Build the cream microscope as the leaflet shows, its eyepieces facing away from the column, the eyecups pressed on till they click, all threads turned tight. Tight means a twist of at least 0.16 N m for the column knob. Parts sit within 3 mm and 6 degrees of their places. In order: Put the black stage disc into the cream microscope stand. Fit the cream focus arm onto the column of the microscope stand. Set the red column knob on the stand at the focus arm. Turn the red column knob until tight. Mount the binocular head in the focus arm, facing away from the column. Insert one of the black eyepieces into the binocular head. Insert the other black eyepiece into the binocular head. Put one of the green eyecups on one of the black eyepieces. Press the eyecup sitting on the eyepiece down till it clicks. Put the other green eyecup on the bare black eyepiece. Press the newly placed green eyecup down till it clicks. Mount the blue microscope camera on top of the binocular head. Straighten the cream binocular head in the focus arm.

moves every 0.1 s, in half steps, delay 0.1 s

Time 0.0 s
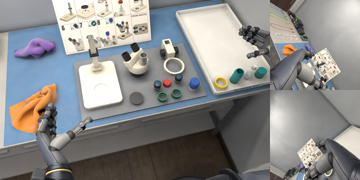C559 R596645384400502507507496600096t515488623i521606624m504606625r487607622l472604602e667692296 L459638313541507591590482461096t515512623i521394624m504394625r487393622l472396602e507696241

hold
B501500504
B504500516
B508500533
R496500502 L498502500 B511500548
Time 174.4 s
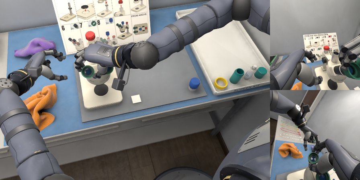C559 R465652357460591511417459538034t515521624i524570625m506570625r490543556l478542551e574606383 L440661367557575534525524406056t515489624i524418626m506417626r490460566l479461560e462632263

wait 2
Rt501507499i499496499m500498499
Rt500499500i500499500m500499500
Rt500498500i500501500m500501500
Rt500497500i500503500m500503500
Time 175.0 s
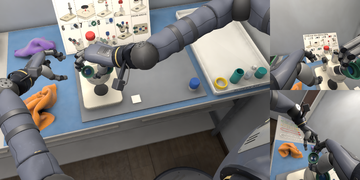C559 R465652357460591511417459538037t515519624i524571626m507571625r490543556l478542551e574607383 L440661367557575534525524406056t515489624i524418626m506417626r490460566l479461560e462632263

Rt500497500i500504500m500504500
Rt500495500i500508500m500507500r500499502l500499501
Rt500497500i500506500r500498504l501497503
Rt500498500r500499503l500499504
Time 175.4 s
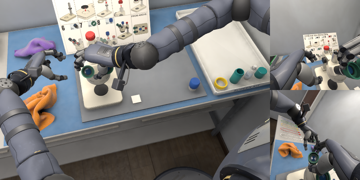C559 R465652357460591511417459538047t515515624i524578626m507577625r490542557l478541551e574607383 L440661367557575534525524406056t515489624i524418626m506417626r490460566l479461560e462632263

Rr500499506l500499503
Rl500501504
R500496498r500499505l501499504
R503492494r500500502l501499504
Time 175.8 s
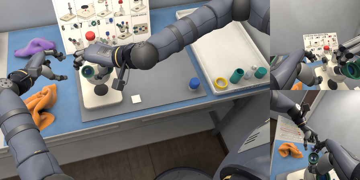C559 R465652357460591511417459538050t515514624i524580626m507579625r490541563l478540556e574607383 L440661367557575534525524406056t515489624i524418626m506417626r490460566l479461560e462632263

R503488490504500496500r500500502
R501486490513500493500
R499488490521500488500
R499494490530500485500e461468486
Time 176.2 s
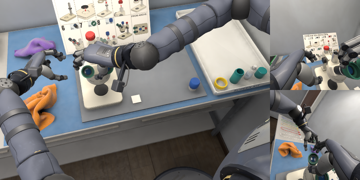C559 R465650356464592516415460535050t515514624i524580626m507579625r490540566l479539559e571604382 L441661367557575534525524406056t515489624i524418626m506417626r490460566l479461560e462632263

R499496490534500482500e456466481
R499498490534500482500e456470477
R499498492534498482500
R499498492534498482500
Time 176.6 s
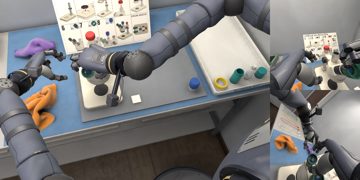C559 R465649355476589539410464525050t515514624i524580626m507579625r490540566l479539559e562597378 L440661367557575534525524406056t515489624i524418626m506417626r490460566l479461560e462632263

R501498492532500483500
R501498494526500487500
R498498496517500492500
R500500498
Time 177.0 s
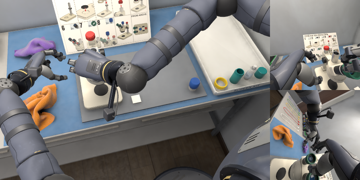C559 R466648354485581557406470518050t515514624i524580626m507579625r490540566l479539559e555594373 L440661367557575534525524406056t515489624i524418626m506417626r490460566l479461560e462632263

hold
R502500502500500500500
hold
Rt500509500i500491500m500492500
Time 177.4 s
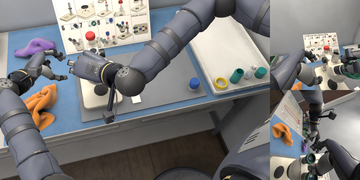C559 R466648354486580559406471517050t515514624i524580626m507579625r490540566l479539559e555594373 L441661367557575534525524406056t515489624i524418626m506417626r490460566l479461560e462632263

Rt500512500i500488500m500489500
Rt500505500i500495500m500495500
Rt501510498i499495499m500496499r500500499l500500499
Rt500501500i500497500m500497500r499500500l500500501
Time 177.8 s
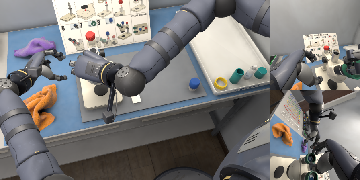C559 R466648354486580559406471517033t515523624i524571626m507571625r490540566l479539559e555594373 L440661367557575534525524406056t515489624i524418626m506417626r490460566l479461560e462632263

Rt500502501l500500501
Rt500504500i500497500m500498500l501500500
Rt502522494i498489497m499490497r500500498l500500498
R500500500t500501500i499500500m500499501r501500500l500500499
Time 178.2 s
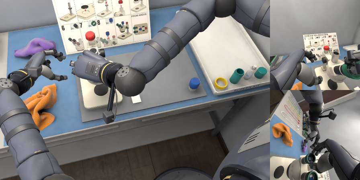C559 R466648354486580559406471517023t515529624i524566625m506567625r489540566l479539560e555594373 L440661367557575534525524406056t515489624i524418626m506417626r490460566l479461560e462632263

R498504502t499494501i500503500m500502501
R498508504r500500501l500500501
R499510506
R499514510498500498500
